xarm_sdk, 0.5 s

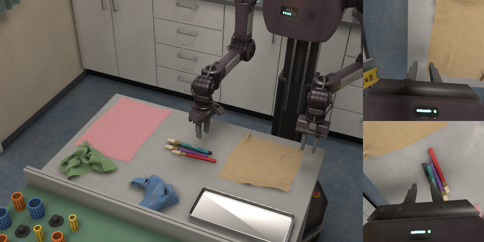R 432 -242 920, 2 0 -100, 95 -31 2, 34. L 352 145 912, 11 0 -99, 0 -100 0, 30. Base. Camera 1717 272 2069, -71 -33 -62, -42 91 -1
right.set_servo_cartesian([432.1, -241.9, 919.9, 179.0, -0.5, 72.2])
right.set_gripper_position(263)
left.set_servo_cartesian([351.9, 144.8, 911.6, -179.9, -6.3, -0.3])
left.set_gripper_position(229)
base.move(0.0, 0.0, 0.0)

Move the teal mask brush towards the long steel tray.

right.set_servo_cartesian([465.2, -279.8, 892.7, 179.9, -0.2, 87.5])
left.set_servo_cartesian([351.8, 144.9, 911.5, -179.9, -6.3, -0.3])
base.move(0.1, 0.0, 0.0)
